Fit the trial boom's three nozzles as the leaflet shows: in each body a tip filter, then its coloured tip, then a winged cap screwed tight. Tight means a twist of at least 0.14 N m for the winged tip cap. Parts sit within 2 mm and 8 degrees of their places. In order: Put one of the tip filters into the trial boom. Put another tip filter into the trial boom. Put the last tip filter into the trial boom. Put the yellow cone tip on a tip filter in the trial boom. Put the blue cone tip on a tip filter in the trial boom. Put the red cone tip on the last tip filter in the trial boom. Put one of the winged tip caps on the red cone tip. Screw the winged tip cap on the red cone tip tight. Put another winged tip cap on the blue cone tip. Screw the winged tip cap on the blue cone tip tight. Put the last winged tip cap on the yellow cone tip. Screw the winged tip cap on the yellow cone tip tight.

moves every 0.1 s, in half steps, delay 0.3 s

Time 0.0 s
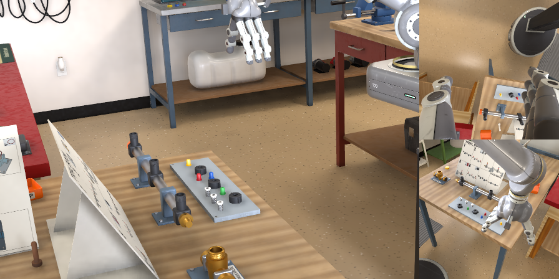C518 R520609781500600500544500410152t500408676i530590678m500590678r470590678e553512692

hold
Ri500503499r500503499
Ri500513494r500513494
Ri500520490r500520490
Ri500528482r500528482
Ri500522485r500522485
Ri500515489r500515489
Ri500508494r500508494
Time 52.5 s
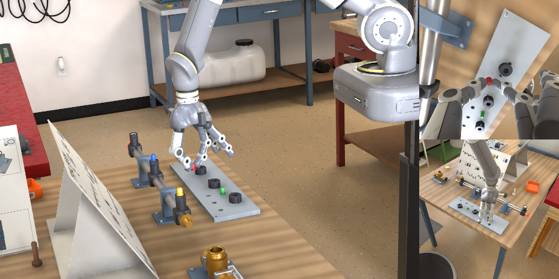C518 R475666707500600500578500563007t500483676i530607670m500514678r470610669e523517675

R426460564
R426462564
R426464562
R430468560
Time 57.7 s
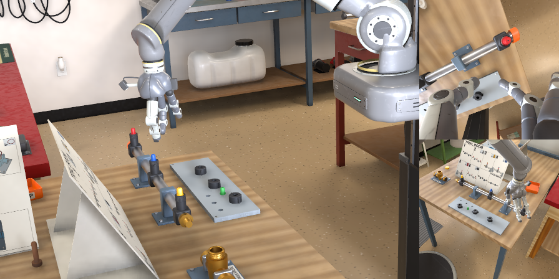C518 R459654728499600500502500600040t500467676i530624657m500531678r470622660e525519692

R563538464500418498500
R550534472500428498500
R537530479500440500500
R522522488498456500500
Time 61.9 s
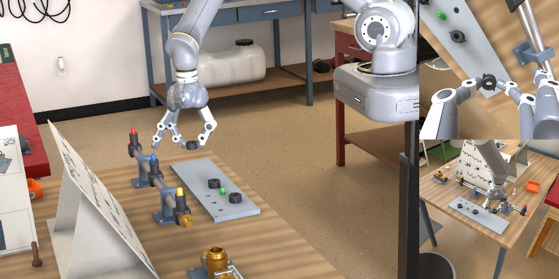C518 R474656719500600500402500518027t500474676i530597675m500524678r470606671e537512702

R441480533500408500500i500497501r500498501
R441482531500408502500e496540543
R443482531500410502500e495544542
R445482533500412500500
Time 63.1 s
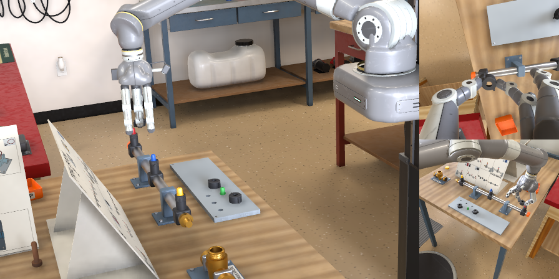C518 R438644739500600499525499403027t500474676i530594676m500524678r470598675e531545727

R490498502500474502500
hold
hold
hold
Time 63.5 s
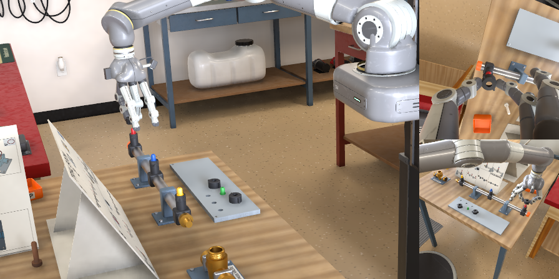C518 R433643741500600499556499417027t500474676i530594676m500524678r470596676e528549725

R500502500
R502510502500498500500
R504520499500496500500
R502526500500494500500
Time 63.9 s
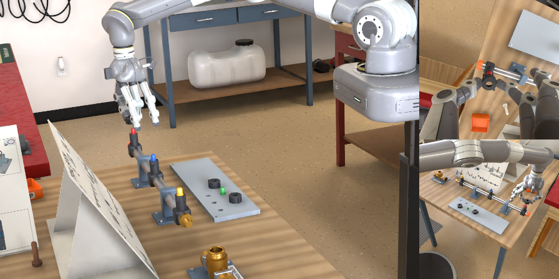C518 R433643741500600500556500417027t500474676i530594676m500524678r470596676e528549725

R502528500500490500500
R500528500500488500500
R500524500500486500500
R500520500500488500500
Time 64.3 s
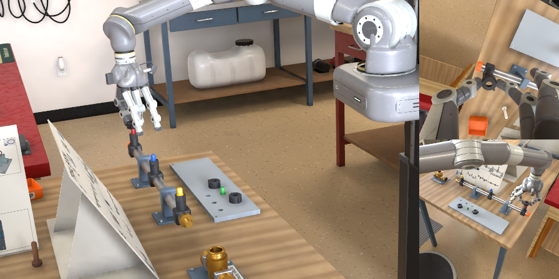C518 R434648741500600500560500420027t500474676i530594676m500524678r470596676e528552726

R500516500500490500500
R500512500500492500500
R500506500
R500502500502508500500
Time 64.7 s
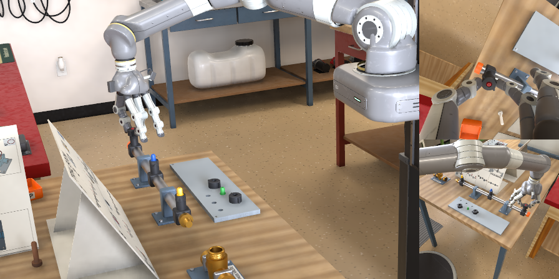C518 R434653741500600500567500426027t500474676i530594676m500524678r470596676e527555726

R500502500500522500500
R500502500500542500500
R500502500500562500500
R500504500500582500500e491484483
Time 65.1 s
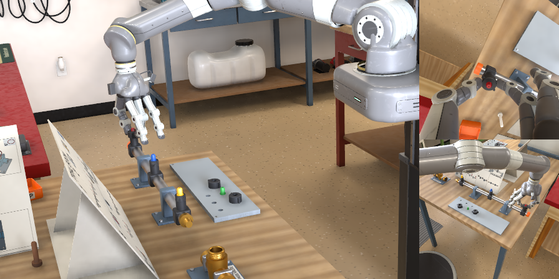C518 R434653741500600500563500422027t500474675i530594676m500524678r470596676e527555726

R500504498500598500500e481470465
R500504500502604500500e475466454
R500502500500602500500e478474459
R500502500500600500500
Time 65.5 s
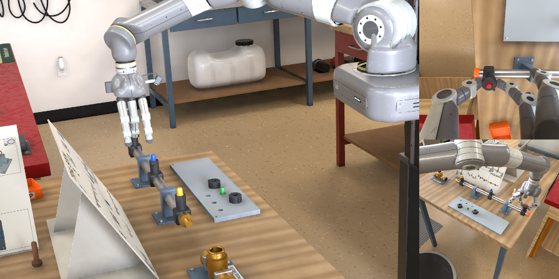C518 R434653741500600500508500400027t500474675i530594676m500524678r470596676e525551722

R500502500500600500500
R500502502500600500500
R500502502500600500500
R500502502500600500500
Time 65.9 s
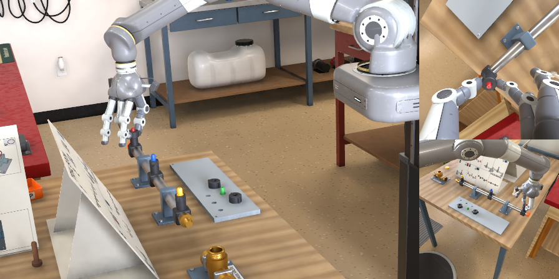C518 R434654741500600500435500424026t500474675i530594676m500524678r470596676e521547715

R500502502500600500500
R500502500500600500500
R500502502500600498500e492502487
R500502502500598498500
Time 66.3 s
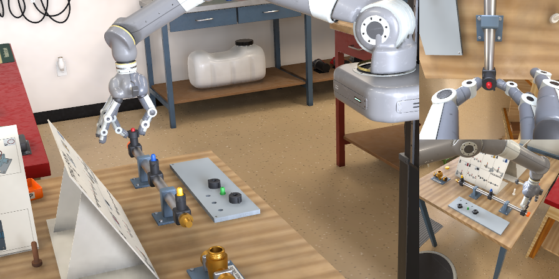C518 R434654741500600500400499491026t500474675i530594676m500524678r470596676e520545711

R500502502500600500500
R500502500502602500500
R500502500500602500500
R500502502500604500500
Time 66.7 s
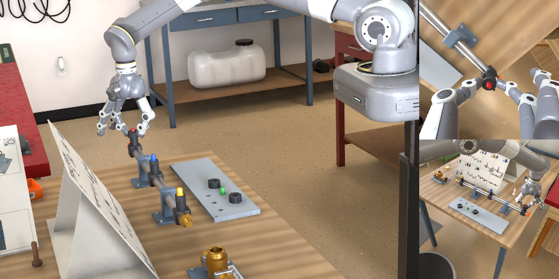C518 R434654741500600500423500563026t500474675i530594676m500524678r470596676e518545708

R502502502500604500500
R502502500500604500500e492500487
R502502500500606500500
R500502500500604500500
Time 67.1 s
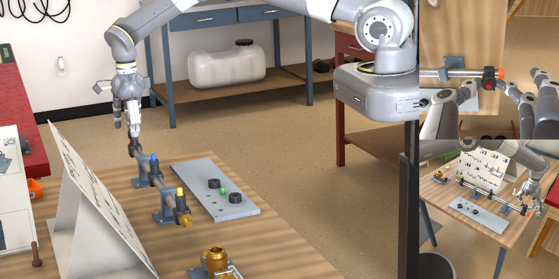C518 R434654741500600500492500600026t500474675i530594676m500523678r470596676e516544703

R500502500500604500500
R500502500500604500500
R500502500500606500500
R500502500500602500500
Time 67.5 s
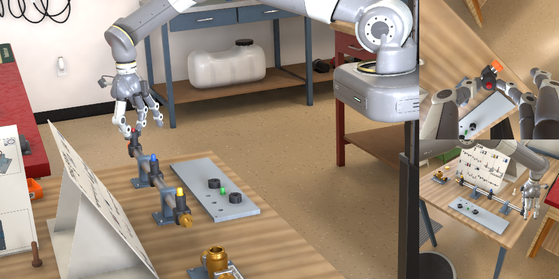C518 R434654741500600500567500575026t500474675i530594676m500523678r470596676e514545699

R500502500500596500500
R500502500500586500500
R500502500500568500500e493506493
R500502500500546500500
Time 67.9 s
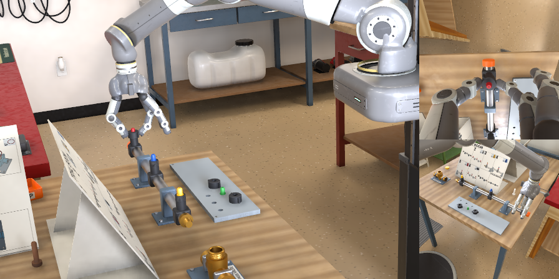C518 R434654741500600500600500505026t500474675i530594676m500523678r470596676e512546694

R500502500500520500500
hold
hold
R500502500500494500500t500506498m500490497
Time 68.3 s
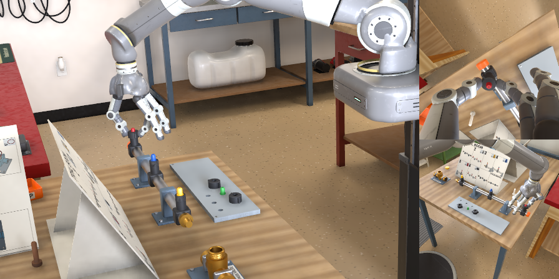C518 R434654741500600500595500469026t500474675i530594676m500523678r470596676e511546692

R500502500500490500500t500501500m500499500
R500502500500480500500t500499500m500501500
R500502500500466500500t500497500m500502500
R500504500500448500500t500496500m500503500
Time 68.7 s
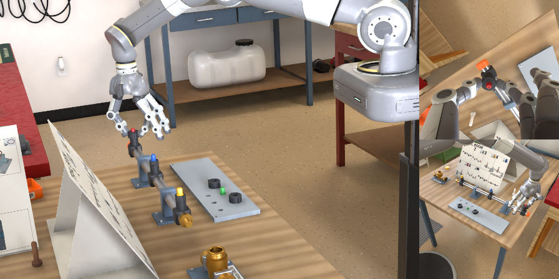C518 R434654741500600500596500472028t500473676i530594676m500524678r470596676e511546693

R500502500500432500500t500493500i500507497m500507500r500507497
R500500500500416500500t500491500i500518490m500509500r500516491
R500498498500406500500t500494500i500520489r500519489
R500500498500402500500i500519488r500519487
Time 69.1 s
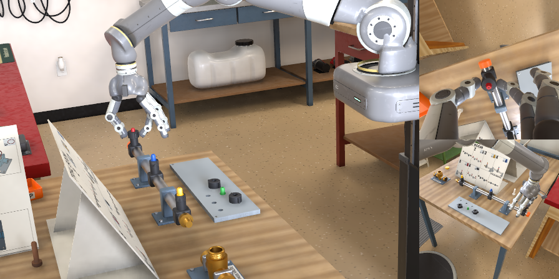C518 R434654741500600500600500509035t500469676i530595676m500528678r470597675e512546695

R500500500500400500500i500514490r500514489
R500500500498400500500i500509492r500510492
R500500500498400500500i500506495
R500502500500400500500i500503497e511500526
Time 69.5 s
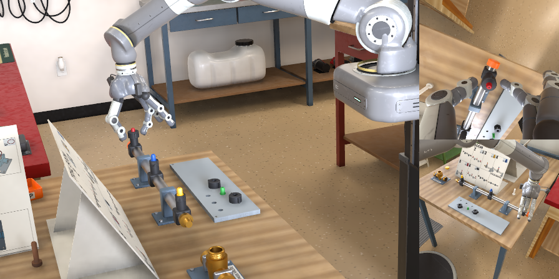C518 R434654741500600501566499575048t500463676i530618663m500535678r470618662e514545698

R500502500500400500500i500505496r500501499
R500500502500400500500i500503497
R500500500500402500500
R500500500500402500500
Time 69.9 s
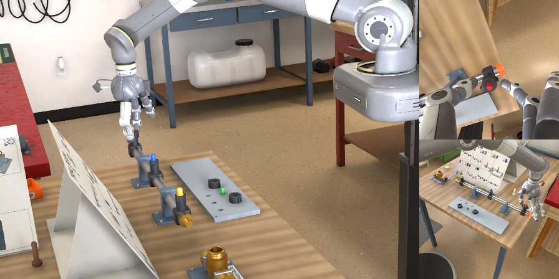C518 R434655741500600500495500600049t500463676i530622659m500535678r470624657e516545704

R502500500500400500500
R502500500500400500500
R500500500500400500500
R500500500500400498500
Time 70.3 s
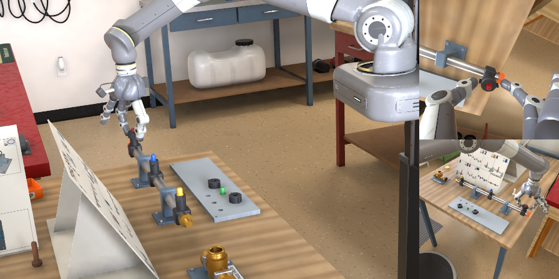C518 R434655741500600500426500568049t500463676i530625657m500535678r470625657e518545707

R500500500500402498500
R500500500500402500500
R500500500500402500500e510508521
R500498500500406500500
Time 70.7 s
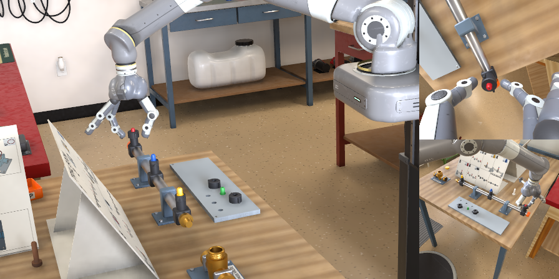C518 R434655741500600500400500497049t500463676i530625657m500535678r470625657e519546711

R500500500500414500500
R500500500500428500500
R500500500500446500500
R500500500500472500500
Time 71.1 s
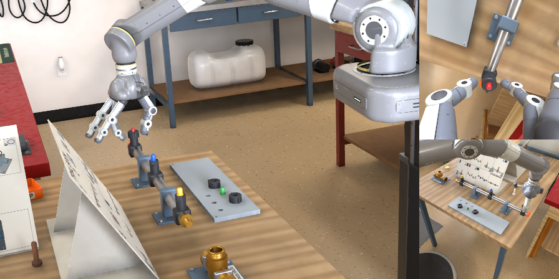C518 R434655741500600500427500431049t500463676i530625657m500535678r470625657e521547715

hold
R500500500500500500500
hold
Rt500504500m500496500
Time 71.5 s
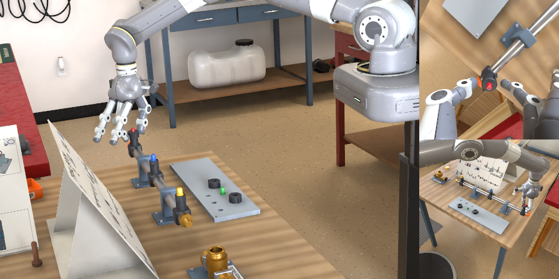C518 R434655741500600500447500415049t500463676i530625657m500535678r470625657e522547716

Rt500505500m500495500
hold
Rt500505500m500495500
Rt500505500m500496500
Rt500505500m500496500
Rt500505500m500496500
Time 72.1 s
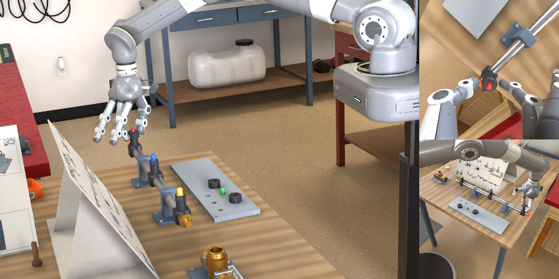C518 R434655741500600500447500415040t500467676i530625657m500531678r470625657e522547716

Rt500505500m500496500
Rt500505500m500499500
Rt500503499i500498501m500494498r500499501
Rt500507497i500493506m500488496r500493506
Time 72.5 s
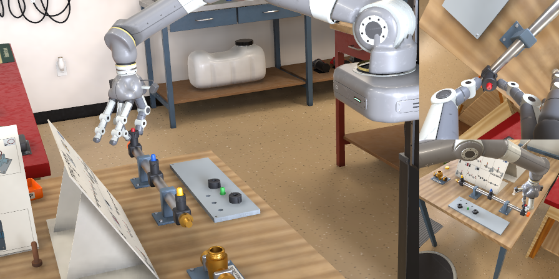C518 R434655741500600500447500415030t500474676i530625657m500527678r470625657e522547716

Rt500510496i500493506m500482494
R500500500500504500500i500492506r500492506
R500498500500522500500t500511496i500492506m500483494r500492506
R500498500500544500500i500492506r500492506
R500500500500570500500i500492505r500492505
R500500500500590500500i500492505r500492505
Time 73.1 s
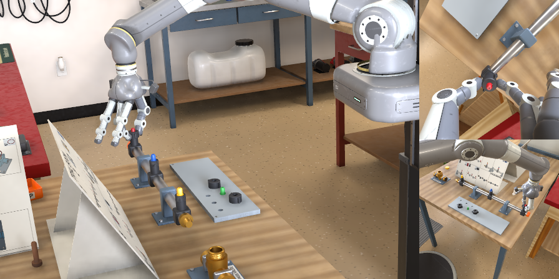C518 R434655741500600500444500417027t500474675i530616663m500525677r470617663e521547715

R500498500500598500500t500511497i500492505r500492505
R500498500500598500500i500492505r500492505
R500500500500600500500i500492505r500492505e494498489
R500500500500602500500i500492504r500493504
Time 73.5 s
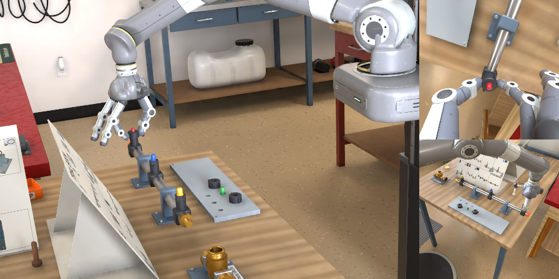C518 R434655741500600500408500461027t500474675i530607670m500525677r470607669e520546712

R500498500500602500500
R500500500500602500500
R500500500500604500500i500498501
R500498500500604500500
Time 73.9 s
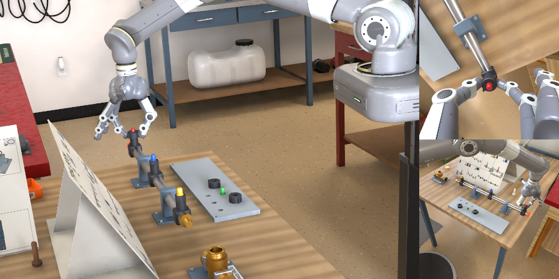C518 R434655741500600500407500537027t500474676i530598675m500525677r470599675e518546709

R500500500500602500500
R500500500500602500500e494498487
R500500500502604500500
R500500502502604500500
